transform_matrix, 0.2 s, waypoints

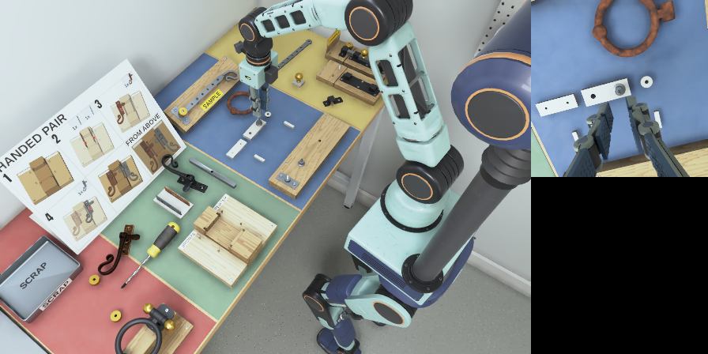R 531 -7 90, -1 0 -100, 11 -99 0, 22. Base. Camera -68 633 1045, 37 -41 -83, -74 -67 -1
matrix: 0.994 0.113 -0.015 0.531 0.113 -0.994 -0.003 -0.007 -0.015 0.001 -1.000 0.090; gripper: 0.022
base: 0.000 0.000 0.000

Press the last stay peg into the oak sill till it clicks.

matrix: 0.994 0.113 -0.005 0.540 0.113 -0.994 -0.004 -0.007 -0.006 0.003 -1.000 0.072
